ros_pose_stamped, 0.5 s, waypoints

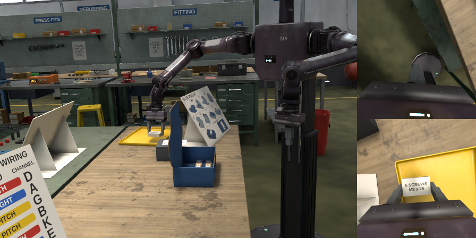R 428 -582 53, 23 11 -97, 41 -91 0, 69. L 409 213 138, 0 0 -100, 0 -100 0, 0. Base. Camera 1687 895 575, -68 -70 -23, -71 71 -5
right_pose: {position: {x: 0.4283, y: -0.5815, z: 0.0530}, orientation: {x: -0.970, y: -0.207, z: -0.125, w: 0.028}}
right_gripper: {position: 0.0693}
left_pose: {position: {x: 0.4087, y: 0.2134, z: 0.1379}, orientation: {x: -1.000, y: 0.002, z: -0.002, w: 0.000}}
left_gripper: {position: 0.0000}
base: {forward: 0.0000, left: 0.0000, turn_left: 0.000}

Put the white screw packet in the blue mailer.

right_pose: {position: {x: 0.4841, y: -0.4663, z: 0.1876}, orientation: {x: -0.985, y: -0.145, z: -0.086, w: 0.042}}
right_gripper: {position: 0.0595}
left_pose: {position: {x: 0.4083, y: 0.2142, z: 0.1379}, orientation: {x: -1.000, y: 0.002, z: -0.003, w: -0.001}}
left_gripper: {position: 0.0002}
base: {forward: -0.0002, left: 0.0000, turn_left: 0.000}
